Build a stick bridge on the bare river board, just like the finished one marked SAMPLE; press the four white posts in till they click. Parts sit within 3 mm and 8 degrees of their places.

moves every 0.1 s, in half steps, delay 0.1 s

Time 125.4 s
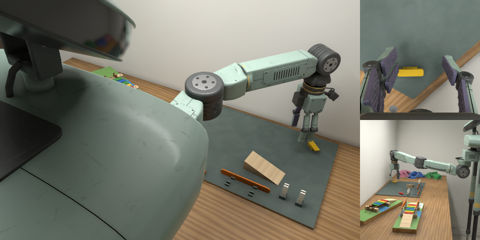C537 R603659447499600500486500599070e521608413

R533528490
R516522497
R504514502
R501506502
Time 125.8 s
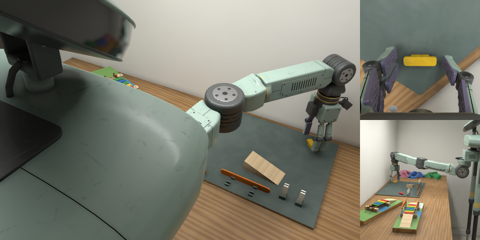C537 R612664444500600500484500599070e530611407

hold
hold
R500502500
R500506500
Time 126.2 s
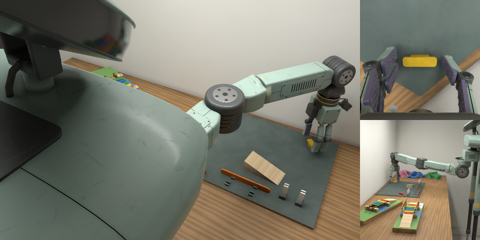C537 R612665444500600500484500599070e530611407

R500508500
R500508500500500500493
R500510500
R500510500
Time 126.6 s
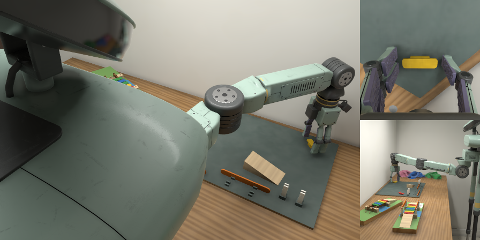C537 R612667444500600500484500599066e530612407

R500508500
hold
hold
R500500500500500500460
R500500500500500500460
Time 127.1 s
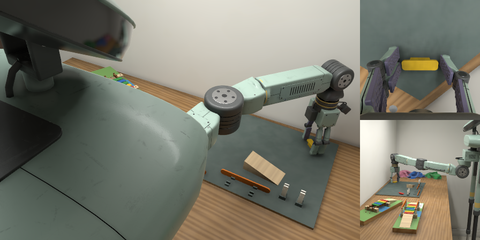C537 R612668444500600500484500599063e530613407

R500500500500500500460
R500500500500500500460
R500500500500500500490
R500500500500500500490
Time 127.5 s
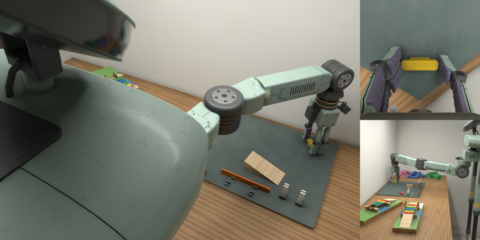C537 R612668444500600500484500599057e530613407

R500500500500500500490
hold
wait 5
R498486501
R496472501
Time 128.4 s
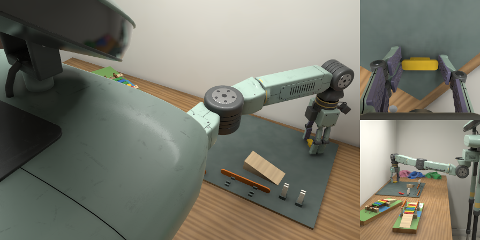C537 R612668444500600500484500599057e530613407

R482460507
R465460517500502500500
R438464530500508500500
R417468538500514500500
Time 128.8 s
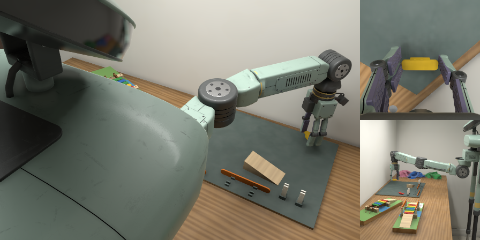C537 R607660446500600501485499599057e526609409

R402474546497520500500
R396480548497528500500
R393484551498532501500e402498537
R395488549498532501500
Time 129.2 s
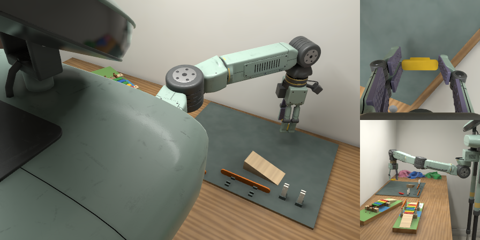C537 R587655455501600501502499600057e507606420

R395488549498534501500
R395488549498534501500
R395488549498534501500
R396488551500532500500
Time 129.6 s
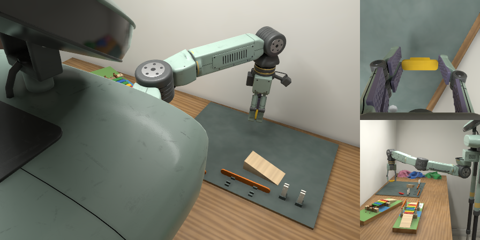C537 R565652466500600500525500597057e488605425

R397488550500532500500
R393488551501534502500
R396488548500534503500
R395488549498534501500
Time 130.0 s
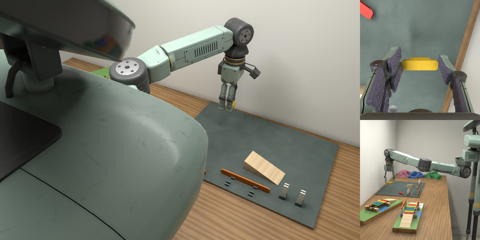C537 R544650476500600501548499588057e472604426

R396488548500532500500
R395488549500532500500
R395486549501532502500
R395488549501530502500
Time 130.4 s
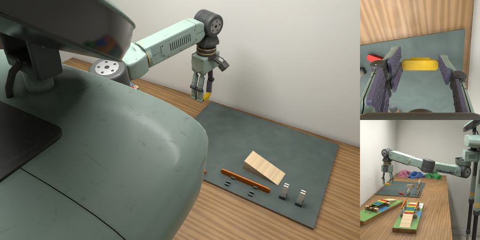C537 R522647486501600500567500574057e459604425

R397490550501524502500
R403492547500518500500
R427498535
R444504525501504502500
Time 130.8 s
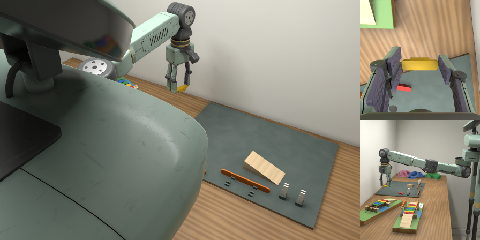C537 R502645496501600500578500563057e452603423

R469508513
R485510507
R495508504
hold
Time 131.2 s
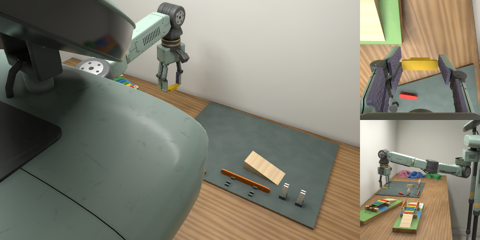C537 R496647499500600500578500562057e450604423

R500500500
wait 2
B500503500
B500507500
B500514500
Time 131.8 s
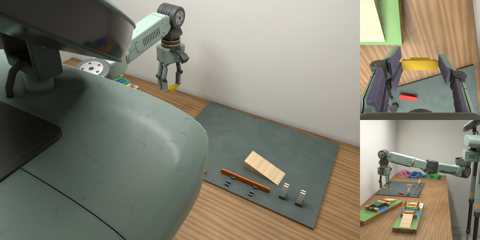C537 R496647499500600501578500562057e450604423

B500520500
B500525500
B500529500
B500534501
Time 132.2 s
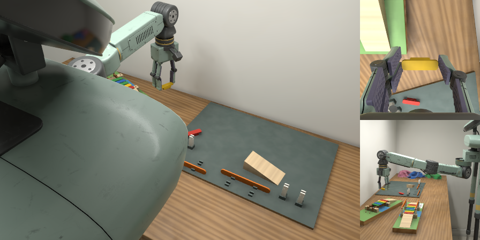C537 R489647503500600500578500562057e443604427

B500537501
B500541500
B500542500
B500544500
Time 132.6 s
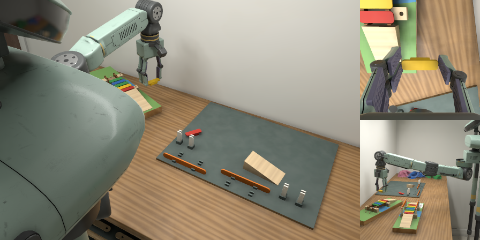C537 R476647510500600500578500562057e430604434

B500545501
B500545500
B500544500
B500542500
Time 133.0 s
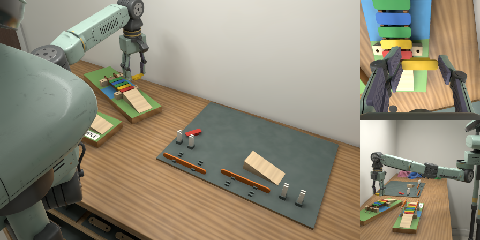C537 R460647519500600500578500562057e414604443

B499539501
B499536501
B500532500
B500529500
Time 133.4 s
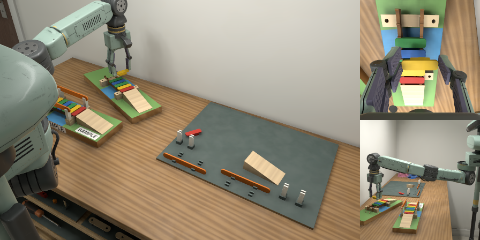C537 R445647527500600500578500562057e399604451

B500524500
B500519500
B500513500
B500507500
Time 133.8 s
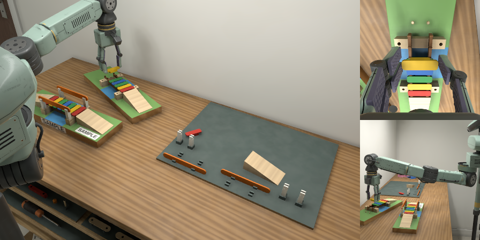C537 R436647532500600500578500562057e390604456

hold
hold
hold
hold
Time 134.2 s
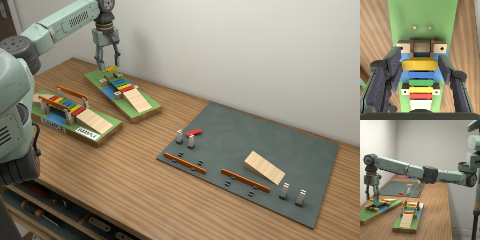C537 R435647533500600500578500562057e389604457

hold
R503510500
R504520499
R506526498
R504526499
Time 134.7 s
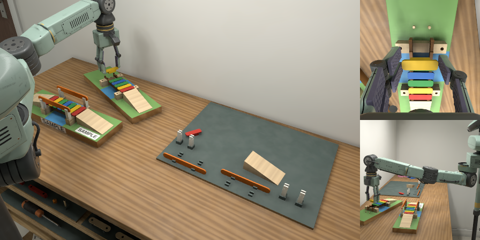C537 R435649533500600500578500562057e389605457

R504522499
R503516500
hold
hold
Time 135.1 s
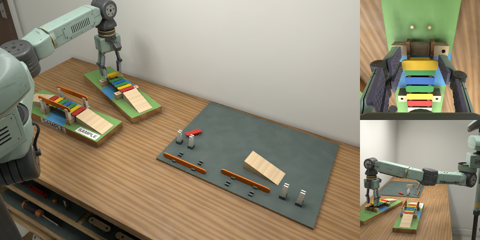C537 R436654533500600501578500562057e388607457

hold
R500500500
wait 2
R500502500500502500500
R500504500
R500510500
R500514500
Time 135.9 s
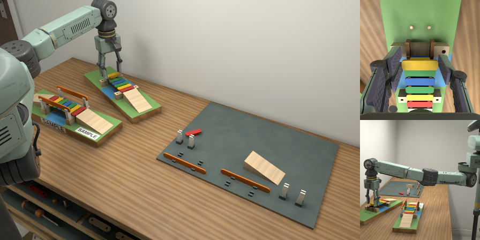C537 R436654533500600500579500562057e388608457

R500518500
R500516500
hold
R500504500
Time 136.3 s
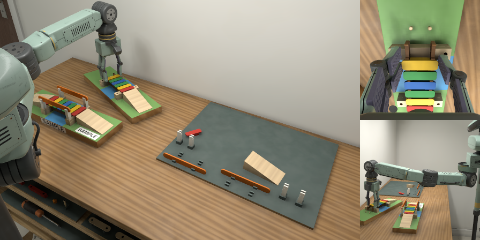C537 R436657533500600500579500562057e387609457

hold
hold
R501502502500500500515
R501502502500500500511
hold
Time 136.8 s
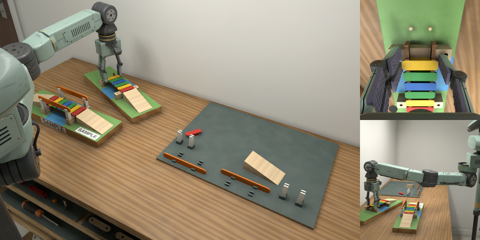C537 R436658533500600500579500562058e387609457

hold
hold
hold
R500492500
R500478500
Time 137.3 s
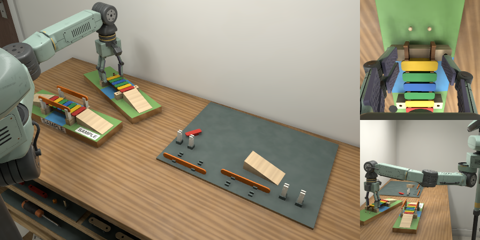C537 R436658533500600500579500562068e387609457

R506466495
R514462485
R529464472
R542472460500502500500
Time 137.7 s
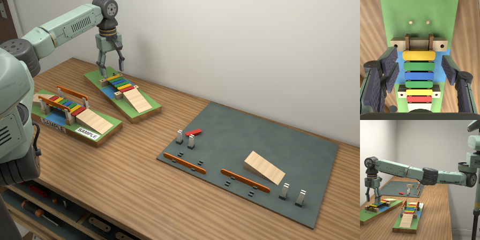C537 R438651531500600501579500562068e388606457

R562480446500504500500
R574490433500506500500
R583500425500506500500
R586506422500506500500
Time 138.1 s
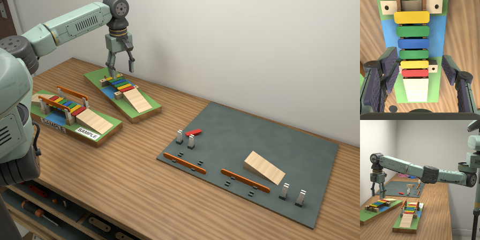C537 R451648519500600501581499559068e387604456

R589508420499508498500
R589510420497508500500
R586512419497508500500
R588512421499508498500
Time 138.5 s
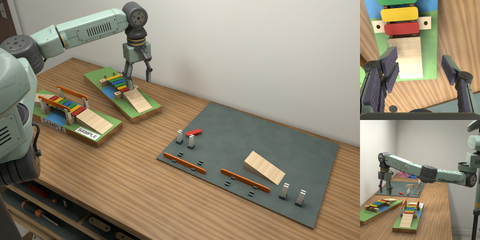C537 R469649503500600501583500555068e391604457

R588512421499508498500
R588512421499508498500
R586512422500508500500
R586512419500508500500
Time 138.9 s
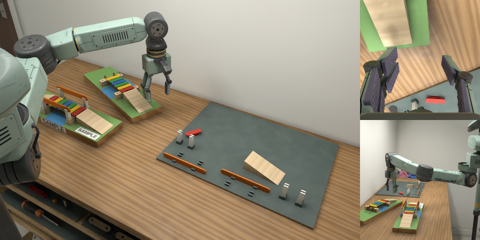C537 R487652486500600501586499550068e400604459

R585514421497508500500
R585520424497508500500
R579526429499506498500
R571532435500504500500
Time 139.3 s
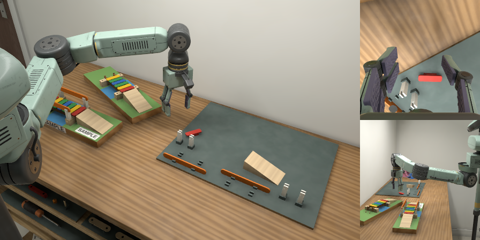C537 R504655470499600500589500546068e413604460

R554534450
R538534467500502500500
R523532480
R511524491
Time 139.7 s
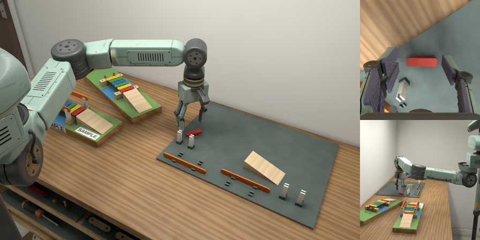C537 R515662461499600500590501544068e424607460

R503516497
R500506500
hold
hold
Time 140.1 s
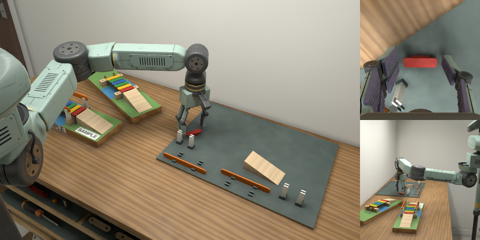C537 R515665460499600500590500544068e426608460

hold
R500504500
R501506502
R501508502499500498500
R500508500499500498495
R500510500e501512502
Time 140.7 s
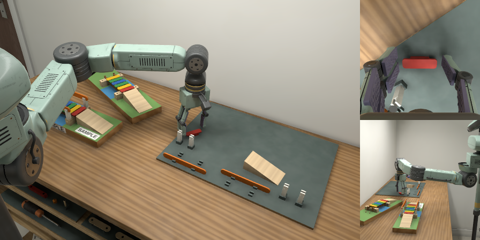C537 R516666460500600500590500544068e425609460

R500510500e501512502
R500508500
hold
hold
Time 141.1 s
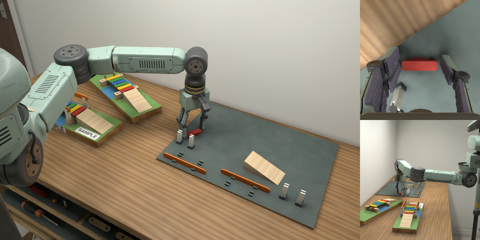C537 R516668460500600500590500544063e425611460

R500500500500500500460
R500500500500500500460
R500500500500500500460
R500500500500500500460
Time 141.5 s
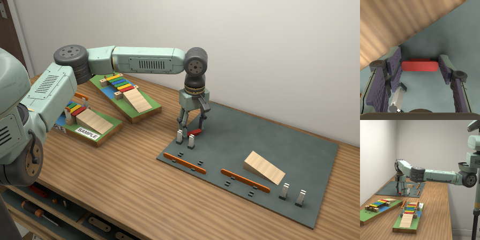C537 R515668460500600500590500544058e425611460

R500500500500500500490
R500500500500500500490
R500500500500500500490
hold
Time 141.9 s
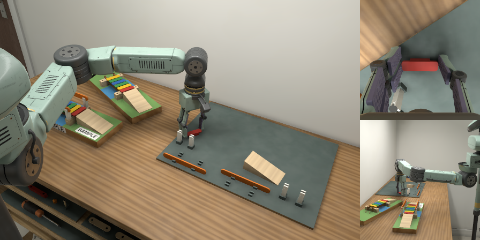C537 R515668460500600500590500544057e425611460

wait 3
R500486500
R498472501
R489458509
R477454520
R462456536500498500500
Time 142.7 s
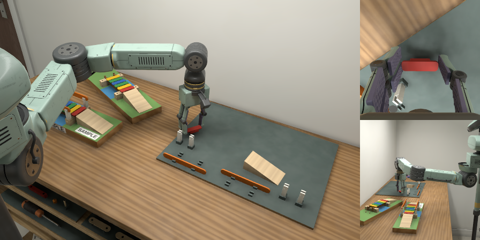C537 R515663461500600500590500544057e424609460

R449462548
R432468562500496500500
R421470571500494500500
R420478575501492502500
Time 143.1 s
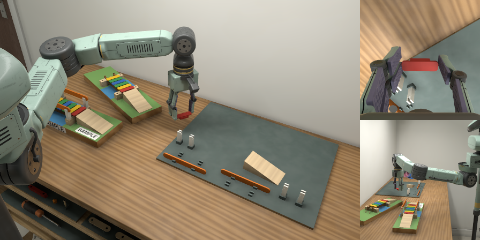C537 R505655470501600500589500545057e415605460

R417482578501492502500
R415486579500494500500
R415486579500494500500
R417488578501492502500
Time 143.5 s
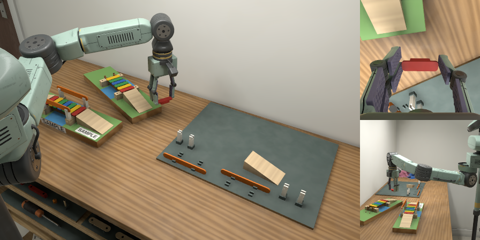C537 R487651486501600500587499550057e402604459

R417488575501492502500
R417488575501492502500
R414486581500492500500
R415488579500492500500
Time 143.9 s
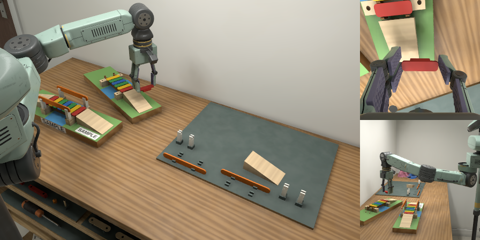C537 R470648502500600500584500554057e393603458

R417488578501492502500
R414490578501494502500
R415492576501494502500
R417498575501494502500
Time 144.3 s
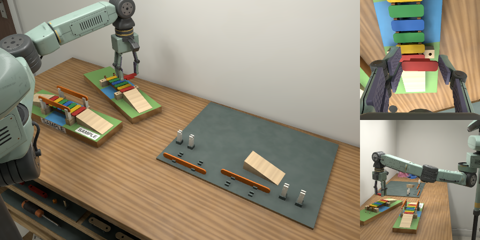C537 R453646518500600500581500558057e389603457

R426504570501494502500
R438514560
R454522545503498500500
R469530532
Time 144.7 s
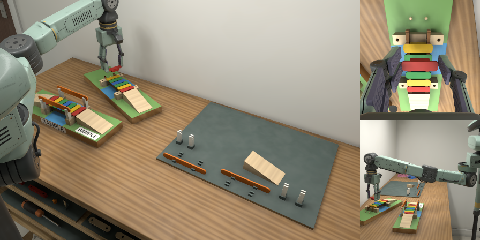C537 R437646532500600499579500561057e391603457

R480534520
R492530509
R497520503
R500508500
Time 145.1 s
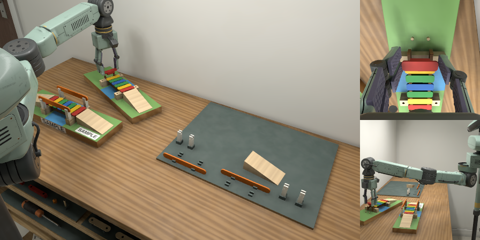C537 R432653537500600500579500562057e391606458

hold
hold
hold
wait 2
R500502500
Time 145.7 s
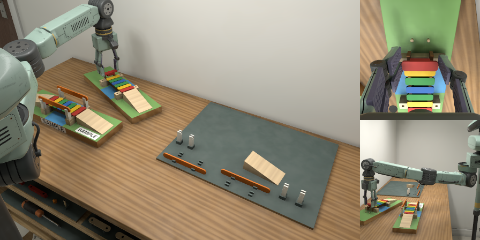C537 R432654537500600500579500562057e391607458

R500504500
R500510500
R500516500
R500518500
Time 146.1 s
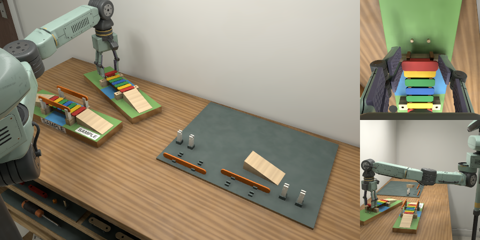C537 R432655537500600500579500562057e391607458

R500518500
hold
hold
hold
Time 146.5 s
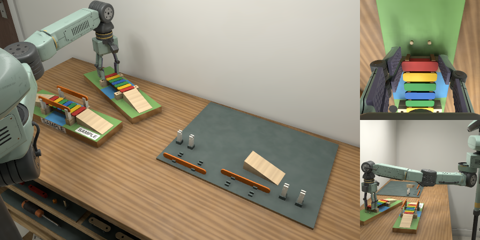C537 R432658537500600500579500562057e390609458

R500502500500500500515
R501502502500500500511
hold
R500500500
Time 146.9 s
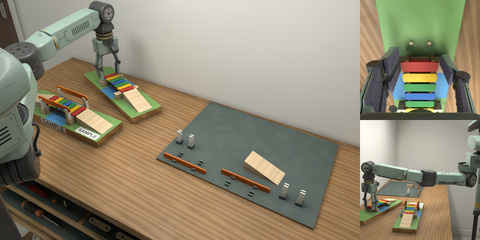C537 R432658537500600500579500562067e390609458

R500498500
R500486500
R502472499500500500460
R509462486
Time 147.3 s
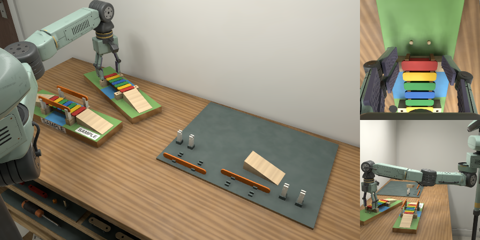C537 R432656537500600500579500562067e390609458

R523462472
R542470450500498500500
R557478434500496500500
R568486422500492500500
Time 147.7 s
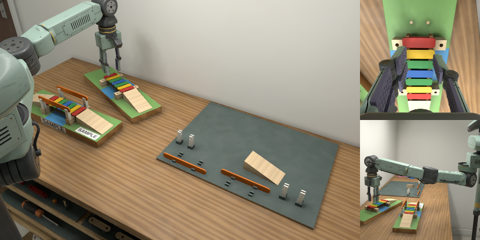C537 R439649530500600501578499562036e388605457

R574492414500490500500
R576498410499490498500e494500500
R576500410497490500500e500504500
R578502410497488500500
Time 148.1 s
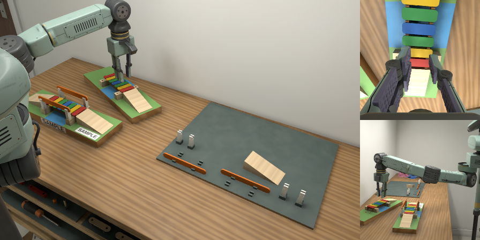C537 R453648513500600501574499567028e385603455

R580500409499488498500
R578500410499488498500
R579500408499488498500
R577500412497488500500
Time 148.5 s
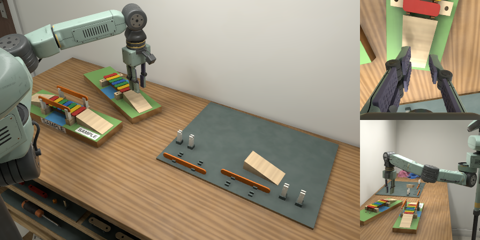C537 R469648494500600501568499574028e387602456

R577500412497490500500
R575500413499490498500
R575502413499488498500
R577500412499488498500
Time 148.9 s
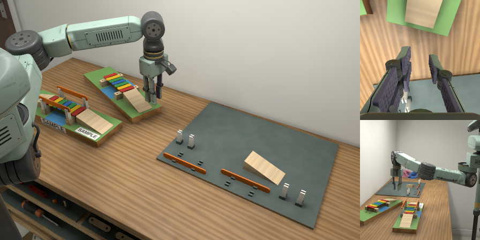C537 R485648476500600501562499579028e396600458

R578500410497488500500
R577502412500490500500
R574506412500490500500
R569512418499492498500
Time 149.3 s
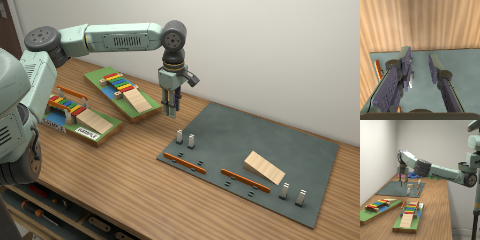C537 R501648457500600501555499583028e409598458

R565516425
R551522443499498498500
R532526461
R515524481
